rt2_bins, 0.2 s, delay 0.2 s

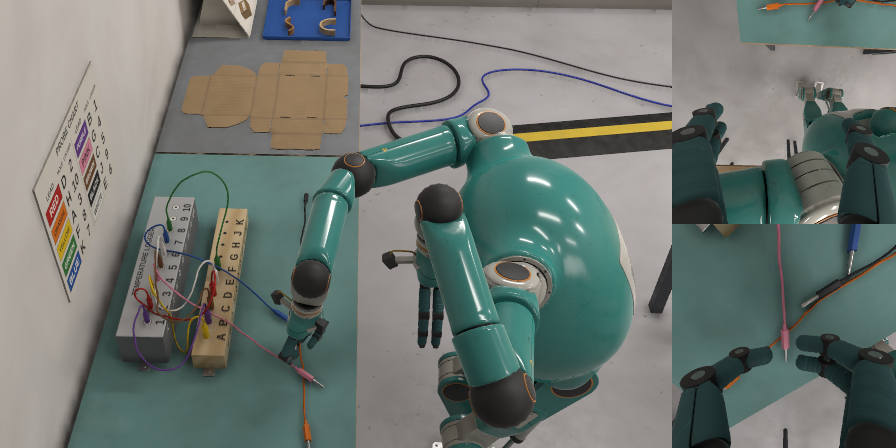R 461 191 85, 12 -7 -99, -53 -85 -1, 22, tips 0 -20 129, 12 20 131, -12 19 131. L 224 291 350, 0 0 -100, 0 -100 0, 126, tips 0 75 145, 12 -74 147, -12 -74 147. Base. Camera 344 1255 1449, 3 -73 -69, -100 -4 0

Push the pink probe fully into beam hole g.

0 127 128 128 128 128 128 210 128 128 128 128 128 128 128 128 128 128 128 128 128 128 128 0 128 128 128 128 128 128 128 128 128 128 128 128
